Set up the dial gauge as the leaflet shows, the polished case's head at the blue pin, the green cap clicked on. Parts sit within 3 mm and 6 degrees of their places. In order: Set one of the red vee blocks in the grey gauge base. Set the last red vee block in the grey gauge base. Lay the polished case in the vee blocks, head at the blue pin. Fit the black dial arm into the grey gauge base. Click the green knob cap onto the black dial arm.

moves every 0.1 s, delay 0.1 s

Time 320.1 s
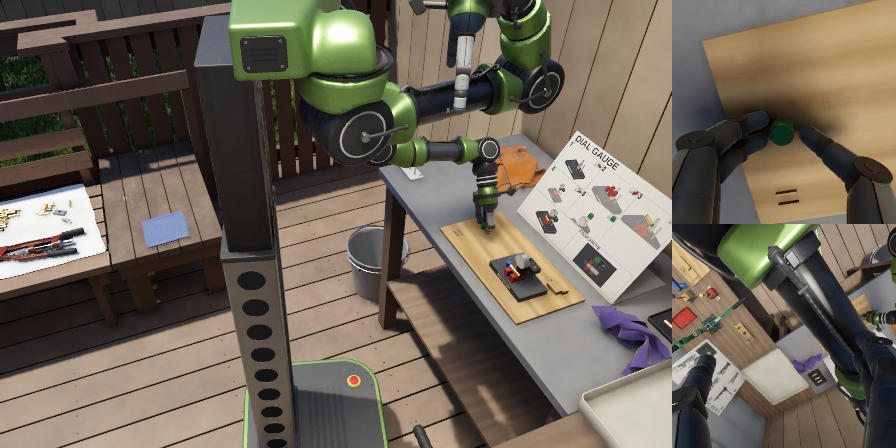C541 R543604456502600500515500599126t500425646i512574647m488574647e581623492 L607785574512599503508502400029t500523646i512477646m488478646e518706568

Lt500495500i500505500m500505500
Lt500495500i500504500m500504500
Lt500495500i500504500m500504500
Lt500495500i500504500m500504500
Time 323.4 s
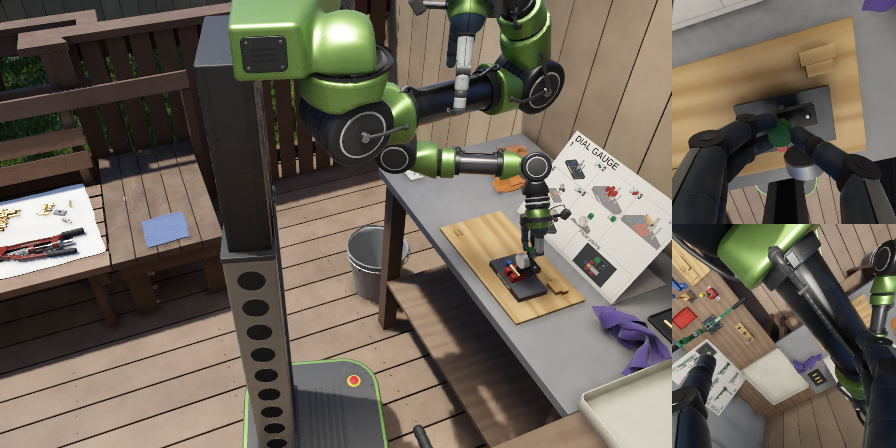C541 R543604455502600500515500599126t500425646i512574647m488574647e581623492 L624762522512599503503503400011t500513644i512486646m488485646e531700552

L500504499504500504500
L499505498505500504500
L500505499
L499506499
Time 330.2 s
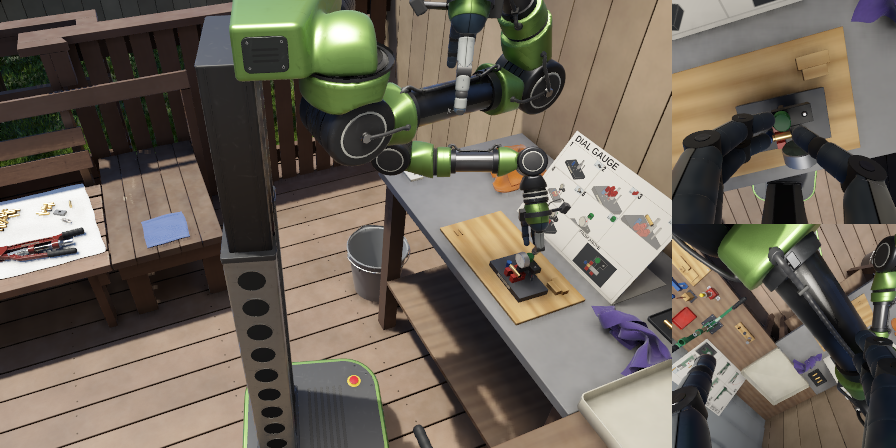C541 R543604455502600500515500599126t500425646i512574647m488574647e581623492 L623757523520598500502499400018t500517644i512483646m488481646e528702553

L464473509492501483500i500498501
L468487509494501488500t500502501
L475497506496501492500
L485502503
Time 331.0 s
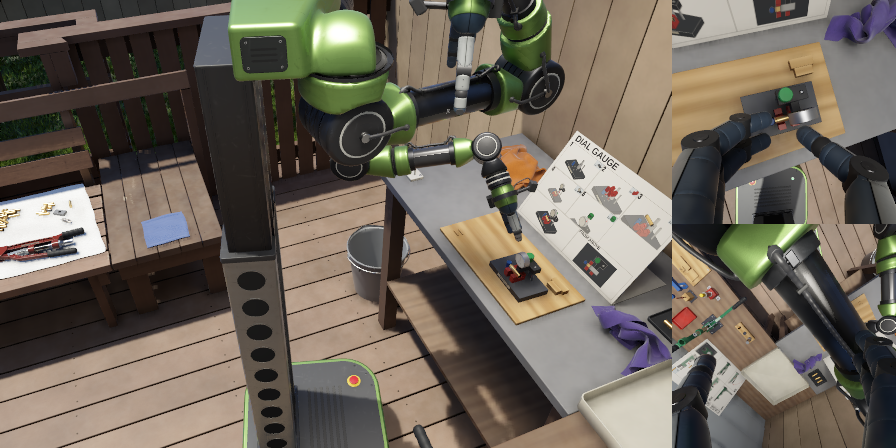C541 R543604455502600500515500599126t500425646i512574647m488574647e581623492 L611749526540591489500488401023t500520645i512480647m488481647e503710558

hold
hold
hold
hold
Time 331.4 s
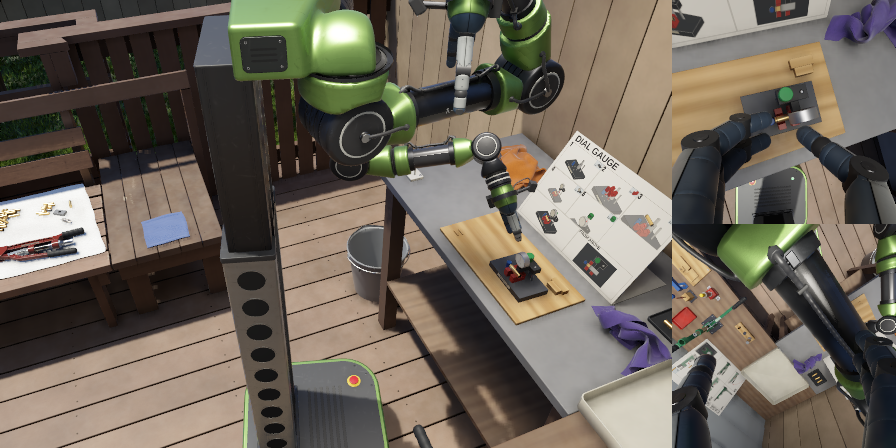C541 R543604455502600500515500599126t500425646i512574647m488574647e581623492 L611749526540591489500488401023t500520645i512480647m488481647e503710558

hold
hold
hold
hold
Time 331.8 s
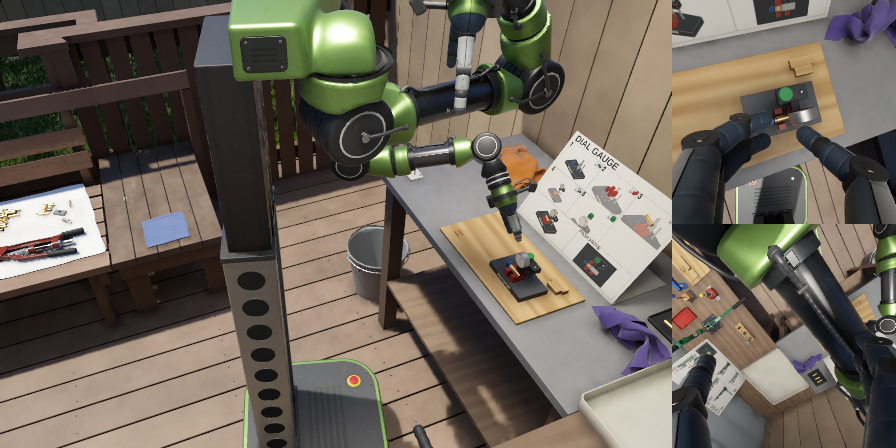C541 R543604455502600500515500599126t500425646i512574647m488574647e581623492 L611749526540591489500488401023t500520645i512480647m488481647e503710558

hold
hold
hold
hold
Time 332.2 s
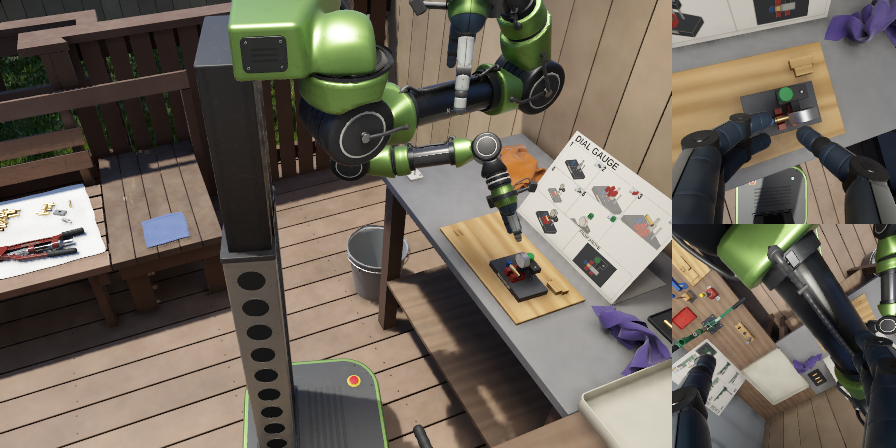C541 R543604455502600500515500599126t500425646i512574647m488574647e581623492 L611749526540591489500488401023t500520645i512480647m488481647e503710558

done
